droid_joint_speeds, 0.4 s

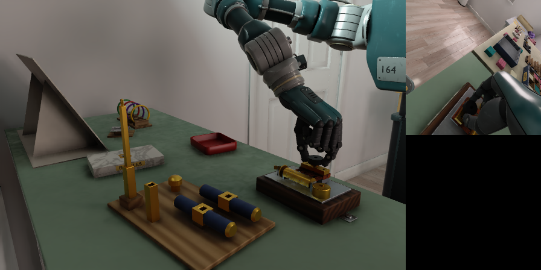R joints 110 38 -122 116 -53 37 129, 402 7 919, 0 0 -100, -22 98 0, 11, tips 15 28 124, 16 64 125, 6 44 70, -10 40 62, -21 40 56. Torso joints 658. Base. Camera 905 354 1143, -55 -79 -29, -82 58 -2

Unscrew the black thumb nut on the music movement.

[-0.35, -0.40, 0.43, -0.63, 0.32, 1.30, -1.63, 1.00, 0.000, 0.000, 0.000, 0.000, 0.000, 0.000, 0.000, 0.000, -0.008, 0.000, 0.003, -0.007, -0.001, 0.000, -0.007, -0.002, 0.000, 0.000, 0.000]
